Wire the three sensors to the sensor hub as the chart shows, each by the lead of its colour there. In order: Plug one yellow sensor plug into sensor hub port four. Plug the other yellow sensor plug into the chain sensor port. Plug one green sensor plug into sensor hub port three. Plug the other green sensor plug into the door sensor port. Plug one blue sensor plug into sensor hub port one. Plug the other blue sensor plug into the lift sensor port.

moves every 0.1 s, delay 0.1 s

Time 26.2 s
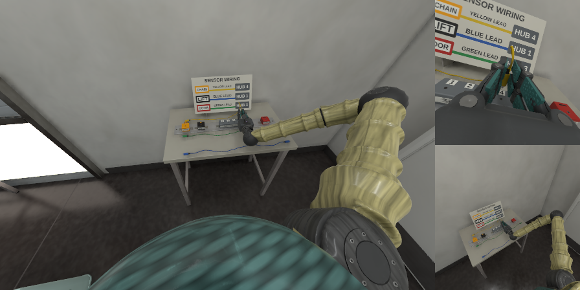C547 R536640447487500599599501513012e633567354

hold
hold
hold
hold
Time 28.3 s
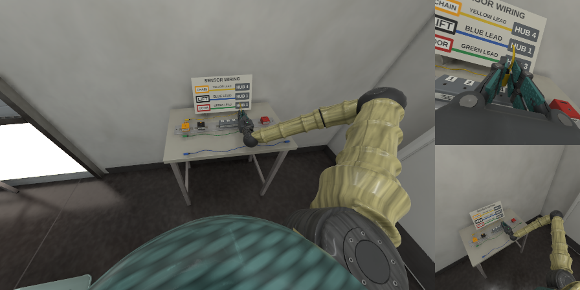C547 R537643446487501599599501513012e632568355

R501504500
R501504499
R501504499500501500500
R501505499
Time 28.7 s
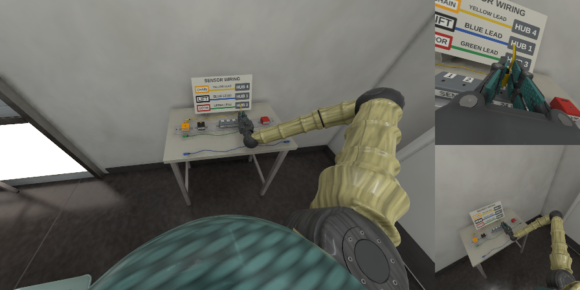C547 R537645446487500599599501513012e631568356

R500505499
R500504499
R499504500
R499505500
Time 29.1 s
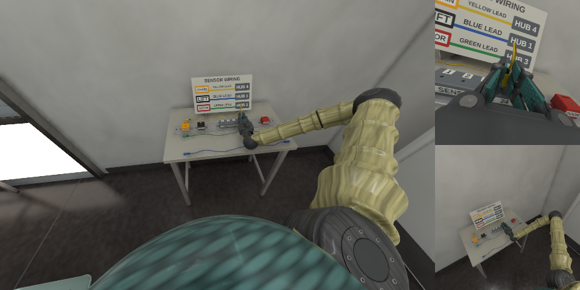C547 R538647446488500599599501512012e630569357

R499505499
R500506500
R500507500
R500507500
